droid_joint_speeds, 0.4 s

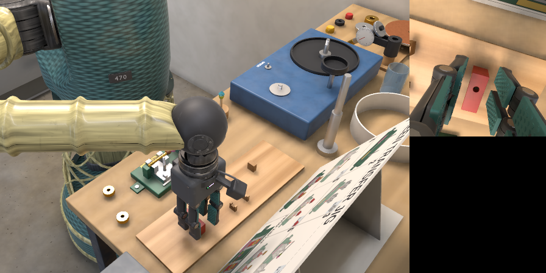R joints 107 25 82 102 105 87 -130, 694 47 51, -1 0 -100, 42 -91 0, 34. Torso joints 397. Camera 1137 -105 697, -68 25 -68, 34 94 1

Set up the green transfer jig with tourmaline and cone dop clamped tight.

[-0.01, 0.00, -0.01, 0.00, -0.02, -0.02, 0.00, 0.70, 0.000]
